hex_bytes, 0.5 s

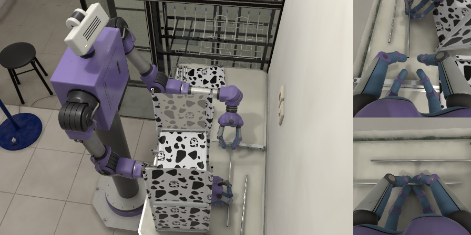R 185 1708 764, 67 74 -5, -61 51 -60, 14, tips 0 -17 179, 16 -1 178, -1 17 178, -17 1 178. L 209 1657 1040, -9 72 -69, -76 -49 -42, 46, tips 0 32 179, 33 0 179, 0 -33 178, -33 0 179. Camera 1743, -3 80 60, 100 4 0

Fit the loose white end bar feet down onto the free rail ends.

94294685A7238BA7C1FFB80080080080080080080080080080080080063368464080978D851C32800800800800800800800800800800800800
